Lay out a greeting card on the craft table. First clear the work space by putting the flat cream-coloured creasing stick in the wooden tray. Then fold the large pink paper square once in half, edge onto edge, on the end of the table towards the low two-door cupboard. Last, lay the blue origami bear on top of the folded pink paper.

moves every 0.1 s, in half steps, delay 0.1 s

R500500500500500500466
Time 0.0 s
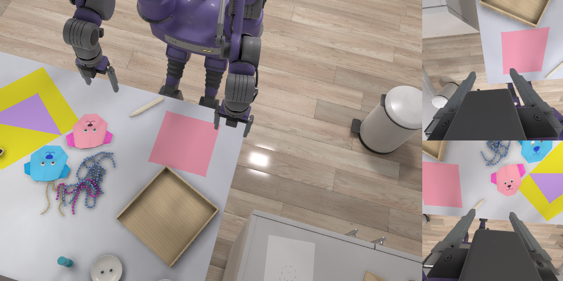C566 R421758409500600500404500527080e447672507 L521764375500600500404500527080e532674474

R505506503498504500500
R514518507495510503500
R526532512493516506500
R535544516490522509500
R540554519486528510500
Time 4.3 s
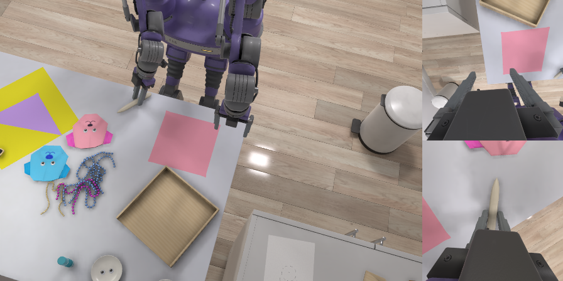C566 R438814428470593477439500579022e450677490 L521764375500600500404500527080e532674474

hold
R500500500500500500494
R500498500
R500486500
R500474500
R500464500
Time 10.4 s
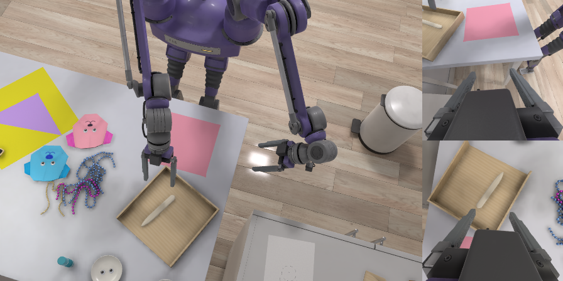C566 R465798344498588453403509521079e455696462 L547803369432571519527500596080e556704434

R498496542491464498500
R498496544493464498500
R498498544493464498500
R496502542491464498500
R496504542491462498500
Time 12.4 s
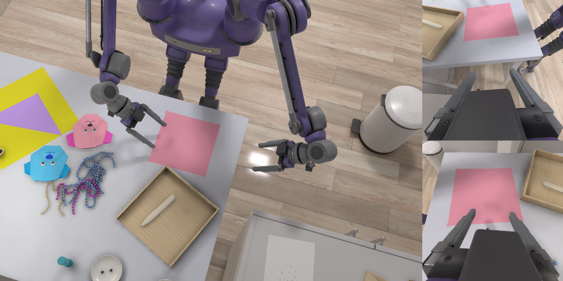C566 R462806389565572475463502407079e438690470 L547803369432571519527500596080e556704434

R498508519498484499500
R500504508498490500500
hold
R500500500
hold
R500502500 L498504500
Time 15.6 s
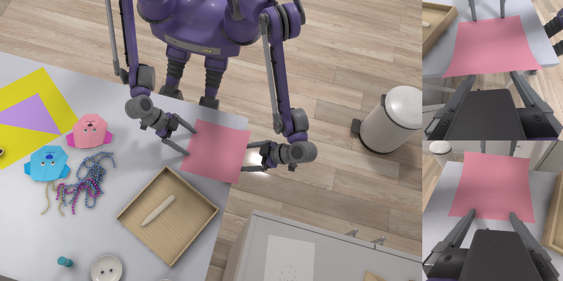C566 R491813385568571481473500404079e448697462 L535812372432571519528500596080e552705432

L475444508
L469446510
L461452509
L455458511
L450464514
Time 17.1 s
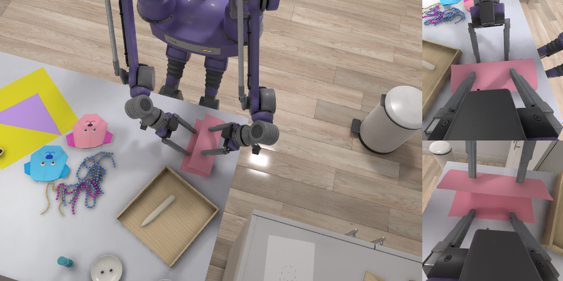C566 R491813385568570481473500404079e448697461 L503801381432571519528500596080e537691443

hold
hold
hold
L498514500
L496526501
L496530499
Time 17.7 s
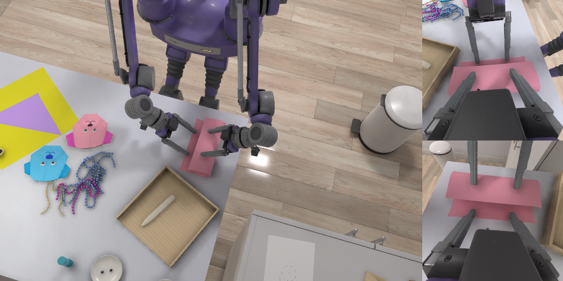C566 R491813385568570480473500404079e448697461 L502804382432571519527500596080e537693441

L494530499
L488522503
L481512507
L479508507
L483508504
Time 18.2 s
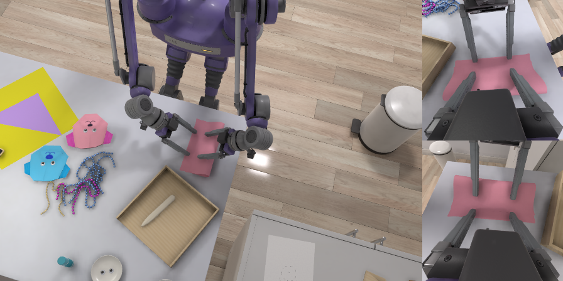C566 R491813385568570481473500404079e448697462 L500811382432571519527500596080e536697437

L490510502
L498510500
hold
L500504498
hold
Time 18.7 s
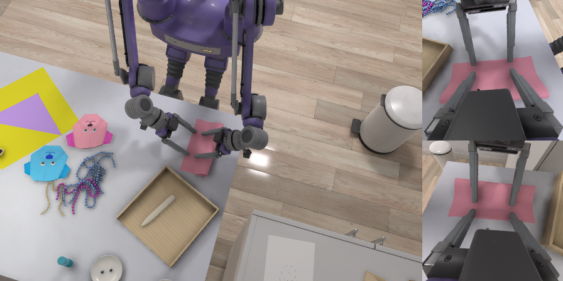C566 R491813385568570480473500404079e448697461 L497813383432570520527500596080e535697437

hold
R500496490
R500488482
R507490478
R518496479
R517508486
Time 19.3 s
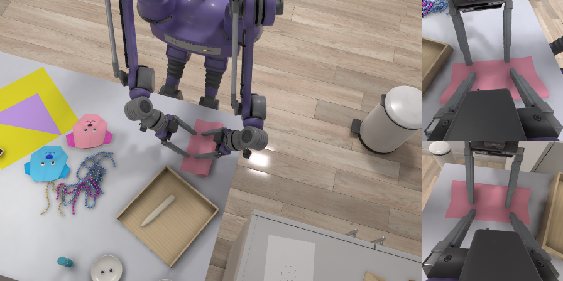C566 R491811382568571481473500404079e448697461 L497813383432570520528500596080e535698436

R511516493
R505512497 L502500500
L505498497
L517498494
L529498491
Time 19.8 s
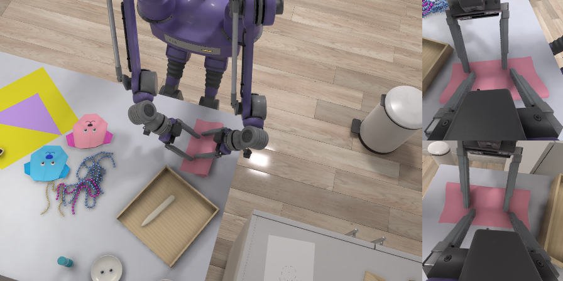C566 R494813380568570481473500404079e449699460 L497812383432571520528500596080e536697437

L535500490
L535500490
L535500490
L531500490500500498500
L521496493498500492500
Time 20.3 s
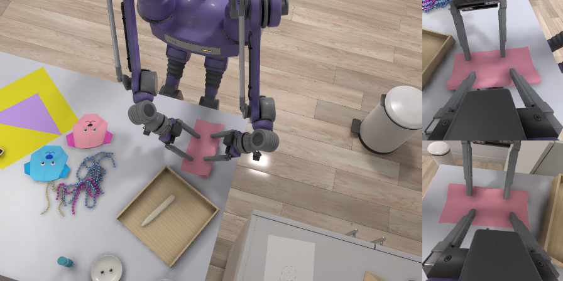C566 R494813380568570481473500404079e449699460 L506812380432571519527500596080e539698436

R500504500 L510492498497500486500
L504486499495500479500
L505482497491500471500
L504484491490500467500
L503488485490500465500
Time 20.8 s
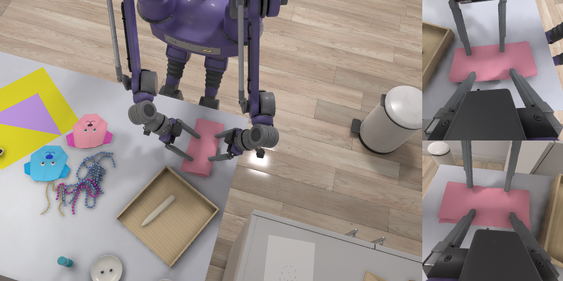C566 R494813380568570481473500404079e449699460 L510809379444581516527500596080e537692442

L499496480489500464500
L498500476489500464500
L500502473489500464500
L500502473489500464500
L501504477490500465500
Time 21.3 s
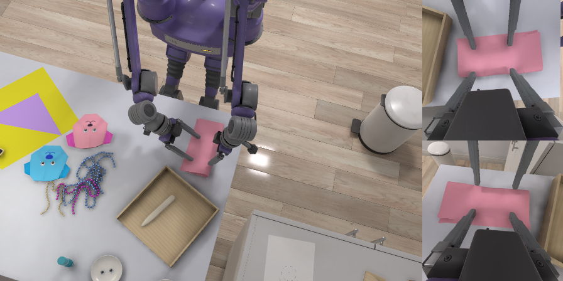C566 R494813380568570481473500404079e449699460 L510808374474596508528500596080e531687449

L501504479490500469500
L500508484492500477500
L499514488494500485500
L498522492
L500526498
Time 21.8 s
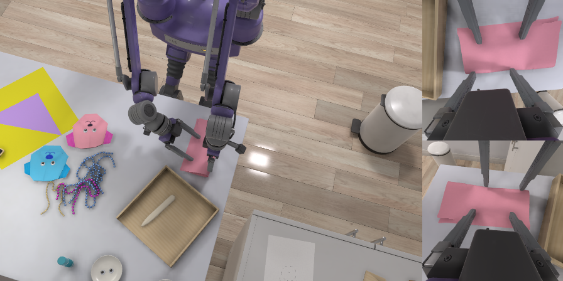C566 R494813380568570481473500404079e449699460 L510810369499600500528500596080e526688448

L500524500
L502518500
hold
hold
L502486500
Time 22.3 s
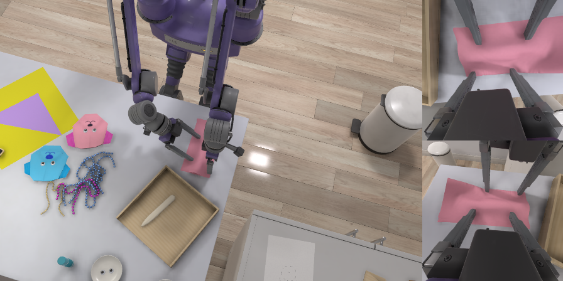C566 R494813380568570481473500404079e449699460 L510814369500600500527500596080e525690446

L503470503
L509472527
L515480552
L519488569
L522496575
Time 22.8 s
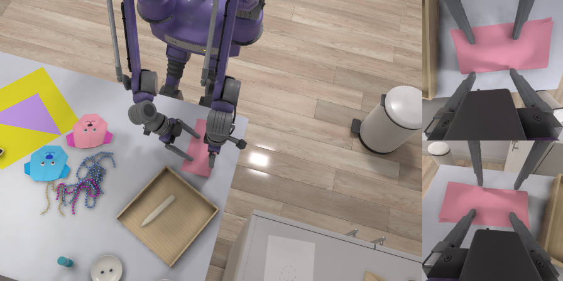C566 R494813380568570481473500404079e449699460 L511809374500600500528500596080e527685452

L519506563
L513516544
L505524521
L501526506
L500522500
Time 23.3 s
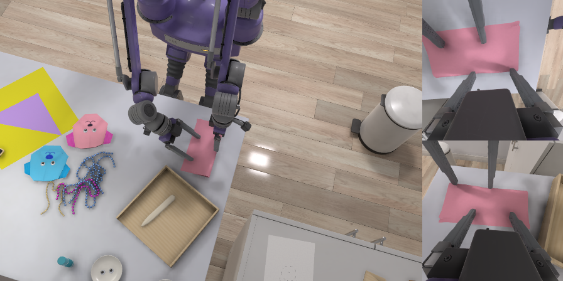C566 R494813380568570481473500404079e449699460 L515811389500600499528501596080e528681459

L501518498
hold
hold
hold
hold
L505486497
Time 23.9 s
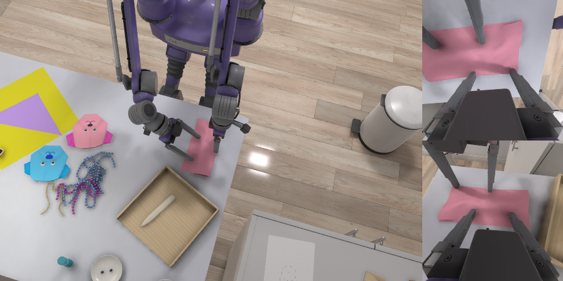C566 R494813380568570481473500404079e449699460 L515814389499600500528500596080e528682456

R498502500 L511464495
R488490503 L522442497
R475476506500502502500 L536428497500498500500
R458464506502506501500 L558430502500494502500
R446462499504514501500 L576438506501490506500
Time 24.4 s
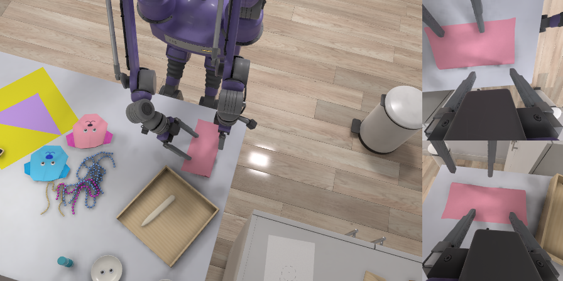C566 R492810380568571480472500404079e448697462 L520803388500600500527500596080e530678465

R436472491505522505500 L586448508499486506500
R428482483508530506482 L591454509499486506500
R425488481508534506500 L591456511501486506500
R427488479508534506500 L593456510501486506500
R425488479510534506500 L593458510499488506500
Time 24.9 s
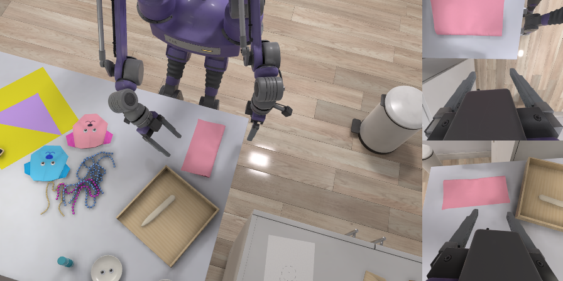C566 R474803377559575470452504413061e444690469 L544788390493600500515501599080e535673476

R425488481510534506500 L593458510499488506500
R425488481508534508500 L593456510501486506500
R425488481508534508500 L593456510501486504500
R425488481508534506500 L593458510501488504500
R425488481508534506500 L593458510501488506500
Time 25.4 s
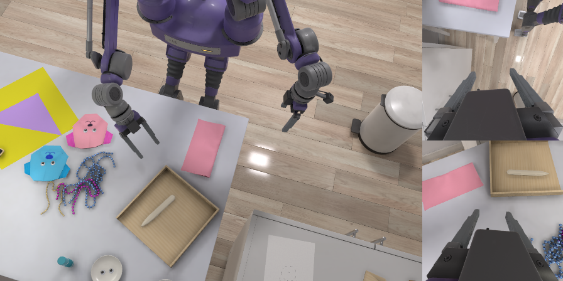C566 R453800372543581460426507433061e441687474 L569776393487599499503501600080e537673479

R426488483510534508500 L591456509501486506500
R426488483510534508500 L591458509501486506500
R424488484508534506500 L586460508501488506500
R426490483508534506500 L578464508501490504500
R426494483508534508500 L559472506500492502500
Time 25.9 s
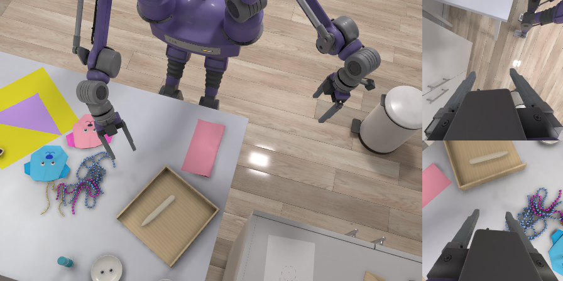C566 R432796367524587456408506461061e439686475 L594764396481598498491500600080e543674475

R426498485508534508500 L540482505500494502500
R426502485508534506500 L519492504
R424504485508534506500 L506498501
R421510486508532506500
R416516483508528506500
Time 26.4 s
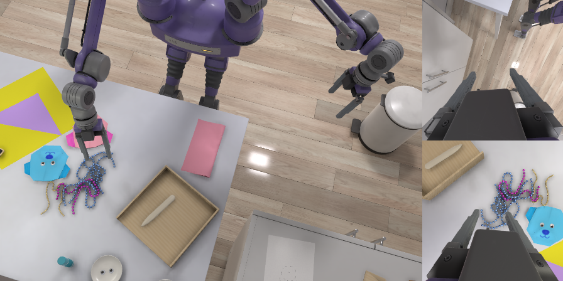C566 R412796363505591459400502493061e436689473 L604759397479598497486500599080e547675472

R409524483508526506500
R405530482507524504500
R412534484505520503500
R423534488503516503500
R442528491503512503500
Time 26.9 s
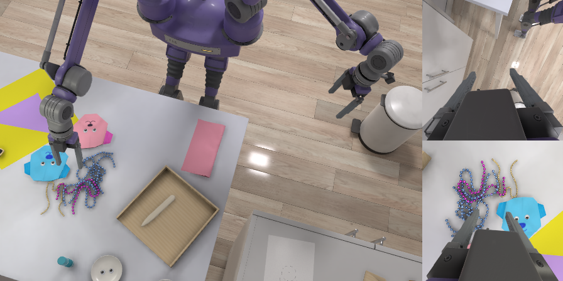C566 R388803358492594465401498516061e428699464 L604759397480598497486500599080e547675472

R461522493503510503500
R481512496
hold
R498498500
hold
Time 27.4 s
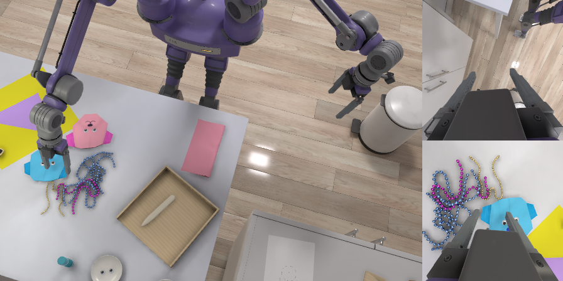C566 R378808356488594468403495523061e425704460 L604759397480598497486500599080e547675472

R500500500
hold
R502506500
R506516499
R506524499
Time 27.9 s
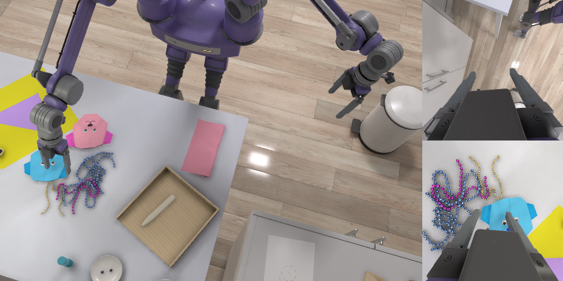C566 R378808356488594468403495523061e425705460 L604759397480598497486500599080e547675472

R506524499
R504518499
R501514498500498500500
R502510500500498500497
R502506500500500500496
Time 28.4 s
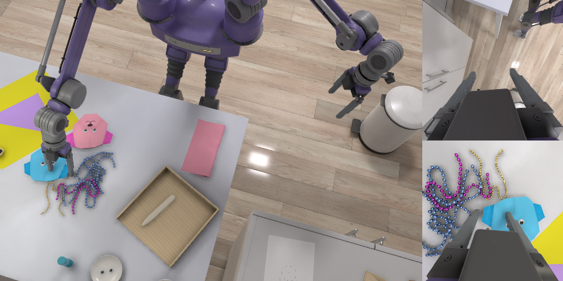C566 R379813356488594468403495523061e424707459 L604759397480598497486500599080e547675472

hold
R500504500
R502504500500500498497
hold
R504504499500500492497
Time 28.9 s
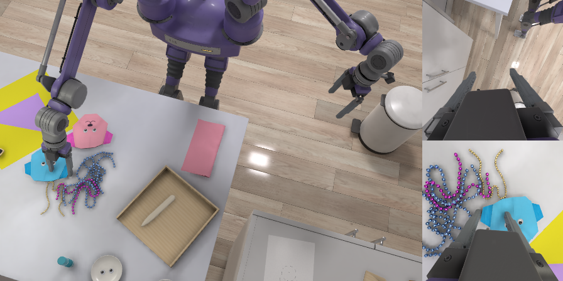C566 R379813356487594467403494523055e425707459 L604759397480598497486500599080e547675472

R504500499498500484500
R502500500495500479497
R501498498494500477500
R500498498495500479497
R498500499495500481500
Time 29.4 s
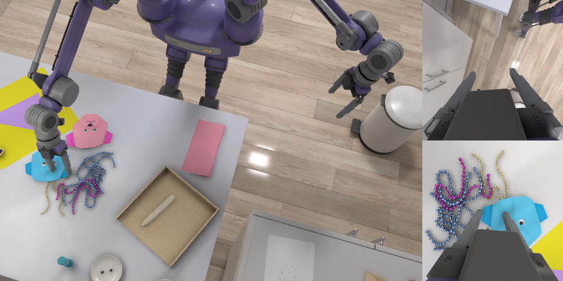C566 R380812356501594465403509523047e422708459 L604759397480598497486500599080e547675472

R498500499496500484510
hold
R498506500
hold
R500508500503500505500
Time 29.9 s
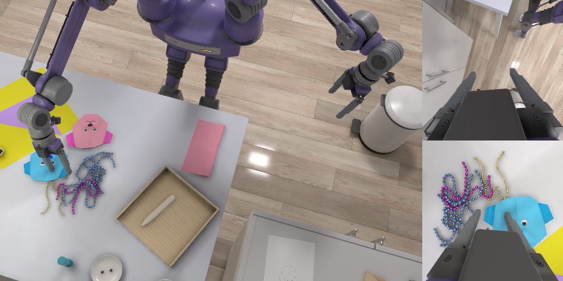C566 R380811356508592463404518522056e419709460 L604759397479598497486500599080e547675472

R500508500507500519500
R502510500507500527500
R503512497507500527500
R501510498505500521500
hold
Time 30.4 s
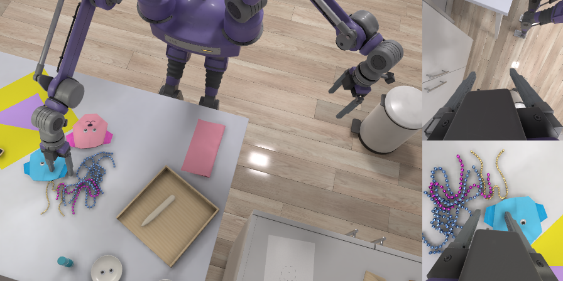C566 R380813356490594467403497523057e424707459 L604759397480598497486500599080e547675472

hold
hold
R500502500500500498496
hold
hold
R502504500500500500496
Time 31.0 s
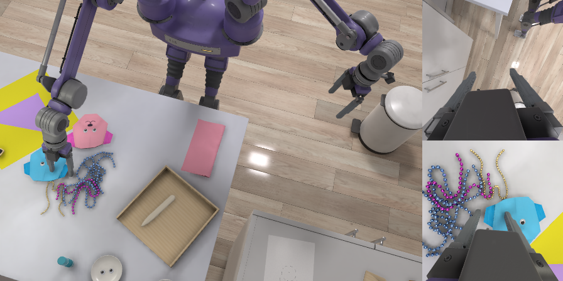C566 R380813356487594468403495523053e425707459 L604759397480598497486500599080e547675472

hold
R504502499500500498496
hold
R502504500500500498496
hold
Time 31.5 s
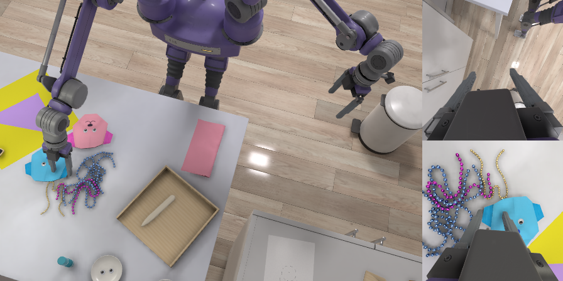C566 R380813356487594467403494523045e425707459 L604759397480598497486500599080e547675472

R500504498502500500496
hold
R501504498500500498496
hold
R502504500500500498496
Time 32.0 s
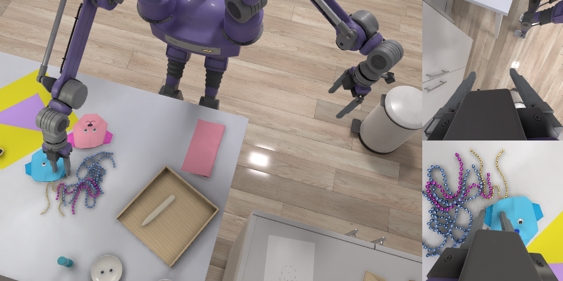C566 R380813356487594468403494523034e425707459 L604759397480598497486500599080e547675472

hold
R502504500500500498496
hold
R501504498500500498496
hold
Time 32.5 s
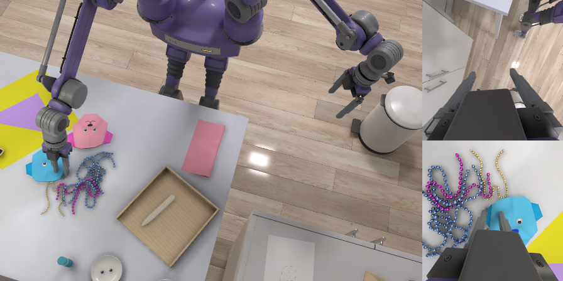C566 R380813356487594468403494523026e425707459 L604759397480598497486500599080e547675472

R502504500500500500496
hold
R502504500500500498496
hold
R501504498501500498496
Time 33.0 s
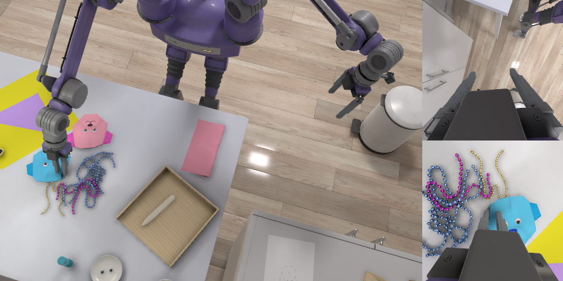C566 R380813356487594467403494523015e425707459 L604759397480598497486500599080e547675472

hold
R501506498500500500497
hold
R500504500500500500497
hold
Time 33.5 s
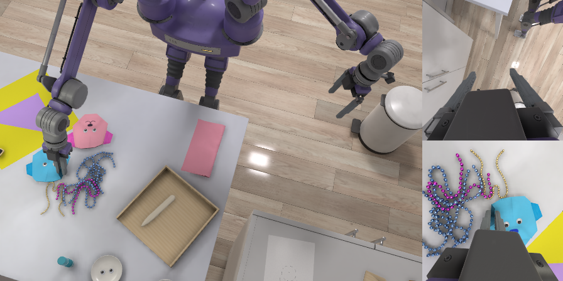C566 R380813356487594468403494523008e425707459 L604759397480598497486500599080e547675472

R498506499500500498497
hold
hold
hold
hold
R500502498501500504500
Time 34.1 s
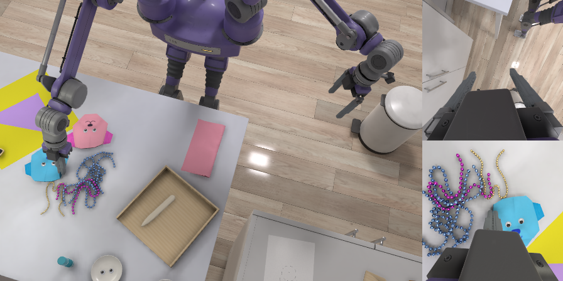C566 R380813356488594467403495523000e425707459 L604759397480598497486500599080e547675472

R500498498502500510500
R500492500504500517500
R500484500505500521500
R500472500506500525500
R498458500507500529500
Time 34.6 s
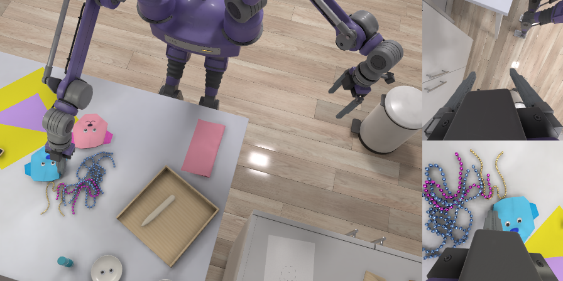C566 R380811356477593470404483523000e428705459 L604759397480598497486500599080e547675472

R496448501508500533500
R494442501509500535500
R492434502509500535500
R488424503509500535500
R486418503508500531500
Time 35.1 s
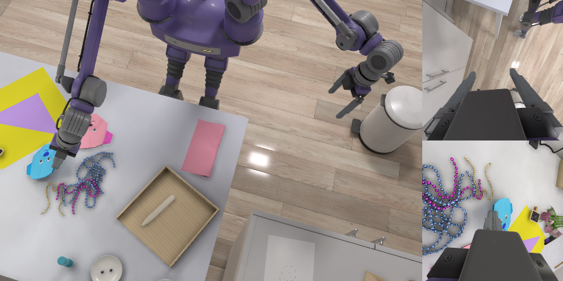C566 R379797356450583476414454520000e435701460 L604759397480598497486500599080e547675472

R484414504507500527500
R483422504505500521500
R486442503504500516500
R492464502502500510500
hold
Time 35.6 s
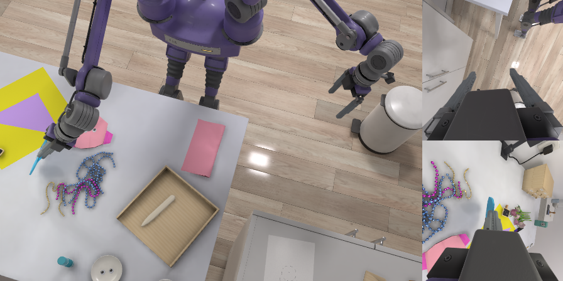C566 R375776357432571481426434517000e438696464 L604759397480598497486500599080e547675472

hold
hold
hold
R517500502
R540500505
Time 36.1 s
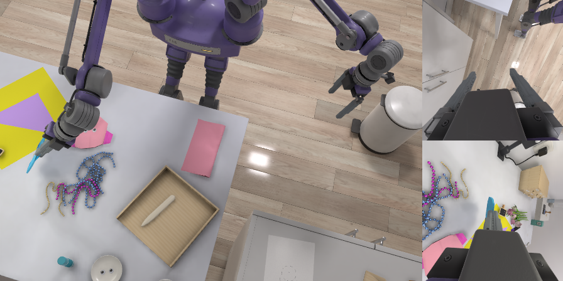C566 R375774357431570481428433516000e438695464 L604759397480598497486500599080e547675472

R564500509
R581500511500498500500
R594500512
R600500513500498500500
R602500512
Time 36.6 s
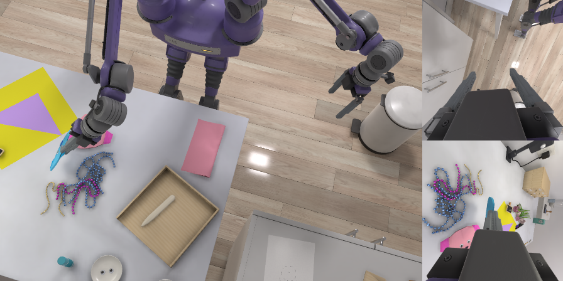C566 R395774360431570480427433516000e445692467 L604759397480598498486500599080e547675472

R602498514500498500500
R604498512
R604500512
R602502512500498500500
R602500514
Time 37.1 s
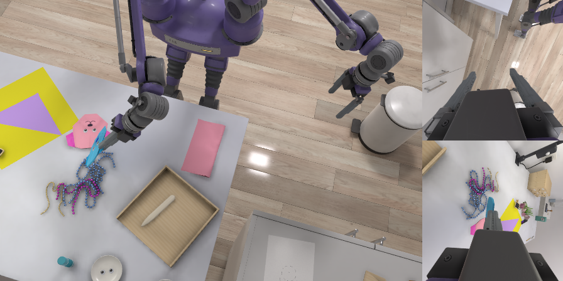C566 R424774364431570479427433515000e453689470 L604759397480598498486500599080e547675472

R602500514502498500500
R602500512
R602500512500498498500
R604500512
R604500512500498500500
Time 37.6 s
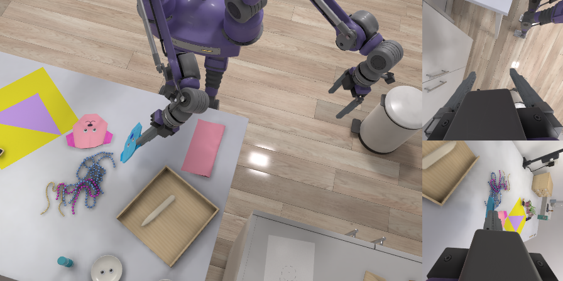C566 R452773368432570477427433513000e462689471 L604759397480598498486500599080e547675472

R602500512
R602500512500498500500
R602500512
R602504512502498500500
R600510513
